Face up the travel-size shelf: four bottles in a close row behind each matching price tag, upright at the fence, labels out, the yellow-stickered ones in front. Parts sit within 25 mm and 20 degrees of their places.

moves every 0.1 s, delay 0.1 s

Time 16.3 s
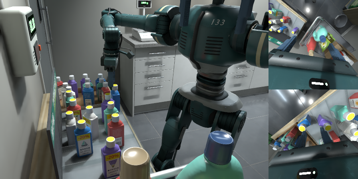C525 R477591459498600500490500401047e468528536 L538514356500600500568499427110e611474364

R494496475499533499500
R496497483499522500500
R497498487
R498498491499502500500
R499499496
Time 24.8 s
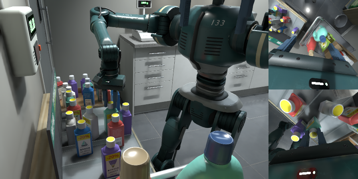C525 R479602428500600500401500516026e460524498 L539514356500600500568500427110e611475364

R500497500
R500483500
R500469500
R500476500
R501491500
R500499500
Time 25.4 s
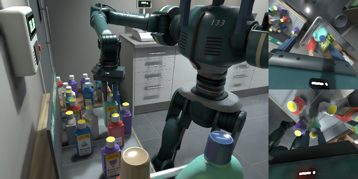C525 R479593428500600500401500516026e461521500 L539514356500600500568500427110e611475364

hold
R500496500500498500500
R498480499500487500500
R496461498500474500500e503483504
R499448498500463500500e504479504
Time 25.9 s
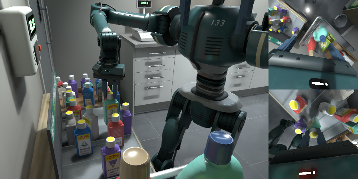C525 R479590428500600500400500507026e461519500 L538514356500600500568499427110e611475364

R504445496500456500500e505479499
R513456488501453500500
R522469477500452500500
R531485467500452500500
R538496460500453500500
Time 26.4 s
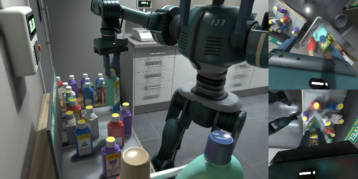C525 R483565423500600500426500432026e463510495 L539514356500600500568499427110e611475364

R537505462500464500500e511499453
R531514469500477500500e511502461
R519531481500488500500
R509547491
R502555497
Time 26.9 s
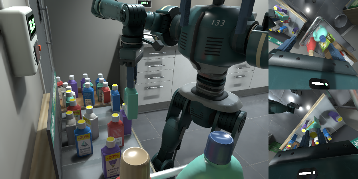C525 R501571405500600501476501403026e468512473 L539514356500600500568500427110e611475364

R501554500
R502547501
R503537501
R502525501
R502516501
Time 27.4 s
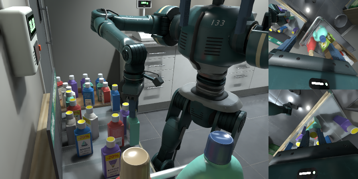C525 R502596405500600500477500403026e467525469 L539514356500600500568499427110e611475364

R501508501
hold
hold
R500501500500500500510
R500501500500500500509
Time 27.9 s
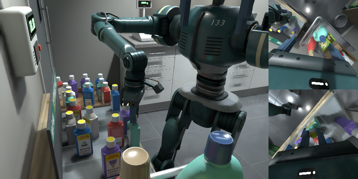C525 R503602405500600500476500403026e467528469 L539514356500600500568500427110e611475364

Re500497500
hold
R499497500500501500512
R496484500500504500500
R490471500500510500500
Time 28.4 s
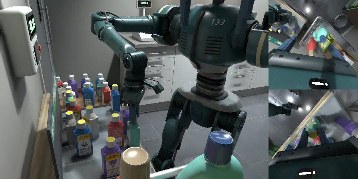C525 R503602405501600500476500403036e467527469 L539514356500600500568500427110e611474364

R481474501500528500500
R472484502500545500500
R472491501500546500500
R475493500500539500500e498493509
R482495500500523500500
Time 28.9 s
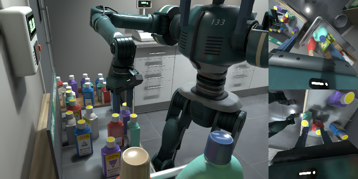C525 R492591405500600500427500431047e465522475 L538514356500600500568500427110e611474364

R488497501
R493499501
hold
hold
hold
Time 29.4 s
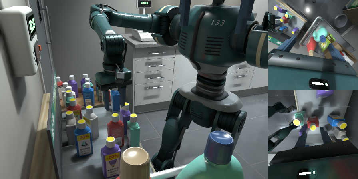C525 R486590405500600500415500448047e465520477 L539514356500600500568500427110e611475364

hold
hold
R501500500
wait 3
R500517500
R500532500500500500492
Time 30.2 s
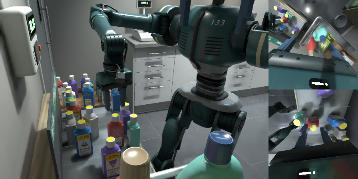C525 R486590405500600500415500447047e465520476 L539514356500600500568499427110e611475364

R500531500
R499520500
R500511500
hold
hold
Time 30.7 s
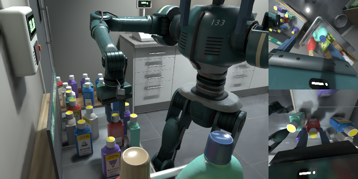C525 R486602406501600500415501447039e465527475 L539514356500600500568499427110e611475364

R500499500500500500478
hold
hold
hold
R500497500
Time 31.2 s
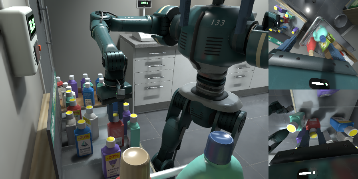C525 R486602406500600500415501447026e465527475 L539514356500600500568500427110e611475364

R500483500
R500469500
R500476500
R500491500
hold
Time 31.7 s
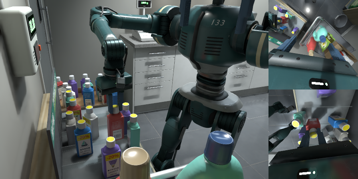C525 R486594406500600500415500447026e464523476 L539514356500600500568500427110e611475364

hold
R501481500500513500500
R501463500499527500500
R501455498499537501500e505473501
R503457494500544500500e508473495
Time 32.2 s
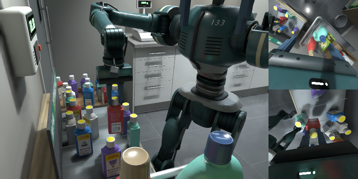C525 R486585405500600500406500466026e465519477 L538514356500600500568500427110e611475364

R508469480500548500500e512480482
R515485467500548500500e517488467
R521498460500548500500
R525507459500548500500
R526522467500545500500
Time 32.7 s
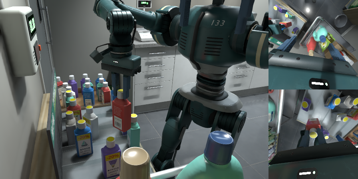C525 R493573390500600500419500559026e472509465 L539514356500600500568499427110e611475364

R524536478499539501500
R523543488499524500500
R522543494500509500500
R518539498500502500500
R513532501
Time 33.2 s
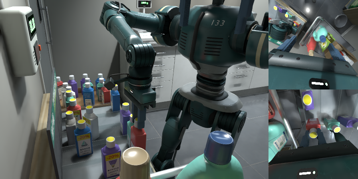C525 R507593382500600500455500589026e481517450 L538514356500600500568499427110e611475364

R507522502
R504514502
R502507501
hold
hold
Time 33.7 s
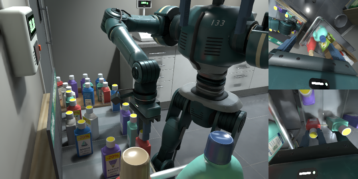C525 R510602382500600500455500589026e482522448 L539514356500600500568499427110e611475364

R500500500500500500510
R500500500500500500509
hold
hold
R499498500500500500512
R496485499500497500500
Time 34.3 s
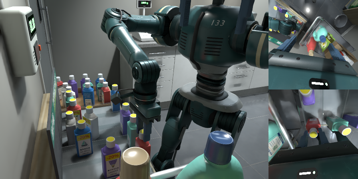C525 R510602382500600500455500589035e482522448 L539514356500600500568500427110e611475364

R491472496500492500500
R480476492500476500500
R470486489500459500500
R466492487500450500500
R466494486500448500500
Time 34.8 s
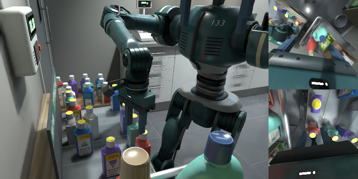C525 R502593379500600500427500568047e481520449 L539514356500600500568500427110e611475364

R472496488500455500500
R477496491500464500500
R483497494500479501500
R488498495
R494499497
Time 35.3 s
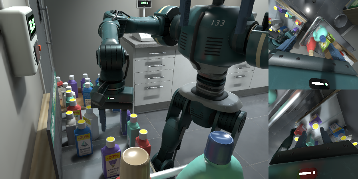C525 R487590373500600500400500502047e482524447 L539514356500600500568499427110e611475364

hold
R500500500500500500500
hold
hold
R500517500
R499532500500500500492
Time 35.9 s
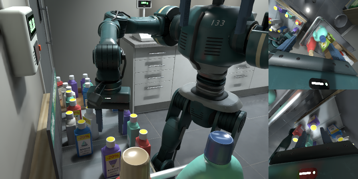C525 R485590372500600500400500501047e482525447 L539514356500600500568500427110e611475364

R499531500
R499521499
R500510500
hold
R500500500
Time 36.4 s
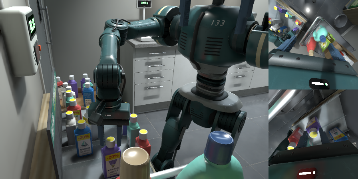C525 R485603372500600500400500501039e483532446 L539514356500600500568500427110e611475364

R500500500500500500478
hold
hold
hold
R500497500
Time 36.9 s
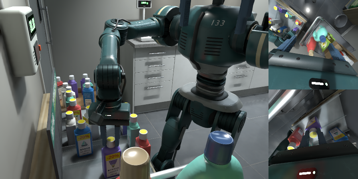C525 R485603372500600500400500501026e483531446 L539514356500600500568500427110e611475364

R500482500
R500468500e499480502
R500475500
hold
hold
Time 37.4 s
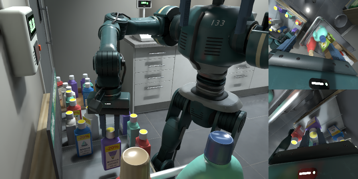C525 R485593372500600500400500501026e483526446 L539514356500600500568500427110e611475364

hold
R499499517500486500500
R499498534500470500500
R497497541500458500500
R498498541500450500500
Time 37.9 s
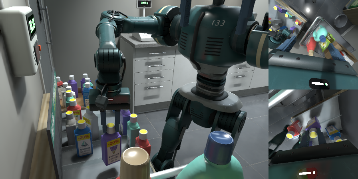C525 R485594377499600500401499486026e477524453 L539514355500600500568500427110e611475364

R498499542501446499500
R498499542501447500500
R498499543501447500500e484497538
R498499543501452500500e487496538
R498500545501469500500e489496540
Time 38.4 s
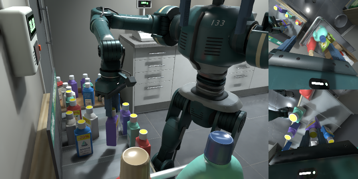C525 R484593402500600499463499407026e465523474 L538514356500600500568500427110e611475364

R498503546501486500500
R502513536500495499500
R505522523
R506522511501500500500
R505516504
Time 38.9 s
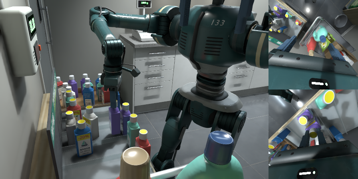C525 R484598423500600499493499400026e461524492 L538514356500600500568500427110e611475364

R503508501
hold
R500500500
hold
R500501500500500500510
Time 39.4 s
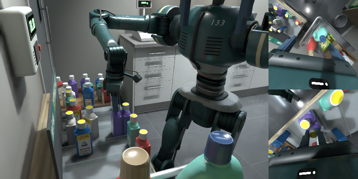C525 R485602424500600500492500400026e461526492 L539514356500600500568500427110e611475364

R500501500500500500509
hold
hold
R499497500500501500512
R497484499500503500500
R493473498500510500500
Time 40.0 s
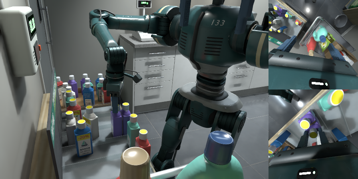C525 R485602424500600500492500400035e461526492 L539514356500600500568500427110e611475364

R485477498500527500500
R478486496500544500500e501492503
R474492495500553500500e501492501
R473495495500555500500
R473496496500555500500
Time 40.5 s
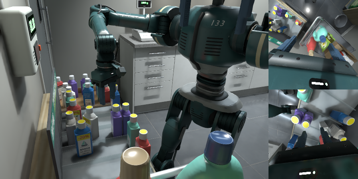C525 R476592422500600500437500423047e461521494 L539514356500600500568499427110e611475364

R474496496500553500500
R478496496499547500500
R482497497500538501500
R486498498500521501500
R489498498
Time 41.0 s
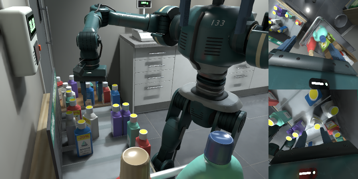C525 R463590419500600500400500504047e461521493 L539514356500600500568499427110e611475364

R493499498500501500500
hold
hold
hold
R500517500e500503498
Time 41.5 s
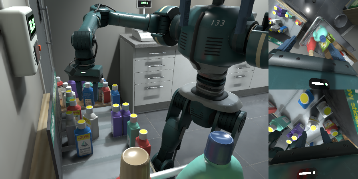C525 R460590419500600500401500510047e461521493 L539514356500600500568500427110e611475364

R500532500500500500492
R499530500
R499520500
R501511501
hold
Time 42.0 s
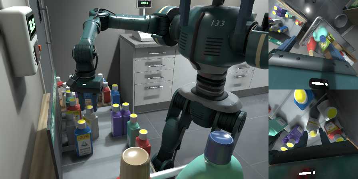C525 R460602419500600500401500510039e461525491 L538514356500600500568500427110e611475364

R500500500
R500500500500500500478
hold
R500500500
hold
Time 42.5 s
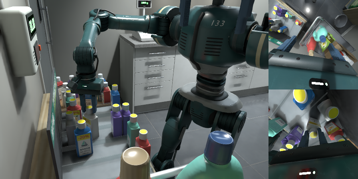C525 R460603419500600500401500510030e461526491 L539514356500600500568499427110e611475364

R500497500
R500482500
R500468500
R500475500
hold
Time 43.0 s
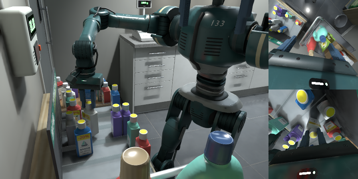C525 R460596419500600500401500510026e461523492 L538514356500600500568499427110e611475364

hold
hold
R502499507500486500500
R504498515500471500500
R505498519500461500500
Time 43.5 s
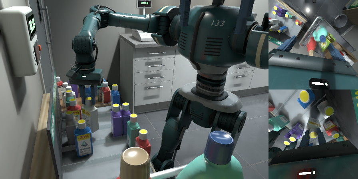C525 R460594420500600500400500502026e461522494 L539514356500600500568500427110e611475364

R506499519500454500500e499500519
R507499518500450500500e500498518
R508499518500449500500e501498517
R509500517501449499500
R509499516501449500500
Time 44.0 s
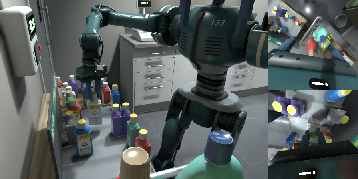C525 R463593430500600500434499425026e461522504 L539514356500600500568500427110e611475364

R510499515500450500500
R512499515500450500500
R513499515501449500500e502498512
R513500513501450500500e502497510
R514500512500452500500e502499510
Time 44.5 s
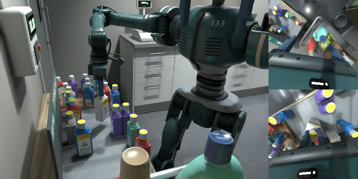C525 R469593439500600500525500403026e461523512 L538514356500600500568500427110e611475364

R517500513500455500500
R524500516501471500500
R530504518501488499500
R528513514500496499500
R521521509500499500500
